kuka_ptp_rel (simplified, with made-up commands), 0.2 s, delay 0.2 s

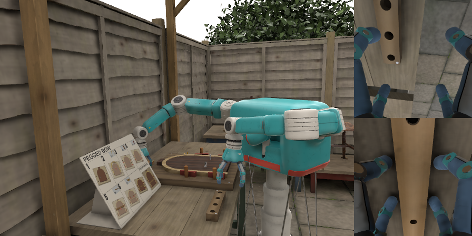R joints 70 84 -99 72 -70 59 -88, 442 -598 15, 1 0 -100, -9 -100 0, 70, tips 0 -42 123, 42 0 123, 0 41 123, -41 0 123. L joints 94 40 -81 119 -94 82 -83, 371 77 135, 13 1 -99, -99 2 -13, 102, tips 0 58 123, 57 0 123, 0 -58 123, -58 0 123. Torso joints 414. Base. Camera 1112 883 557, -52 -84 -15, -85 53 -4

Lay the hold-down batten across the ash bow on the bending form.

R: PTP_REL {A1 -0.09, A2 -0.25, A3 0.07, A4 -0.36, A5 0.08, A6 0.10, A7 -0.63}
R: GRIP(36.2)
R: SET_thumb({thumb_x 0.0, thumb_y 6.2, thumb_z 0.2})
R: SET_index({index_x -5.3, index_y 0.0, index_z 0.2})
R: SET_middle({middle_x 0.0, middle_y -5.2, middle_z 0.2})
R: SET_ring({ring_x 5.2, ring_y 0.0, ring_z 0.2})
L: GRIP(102.3)
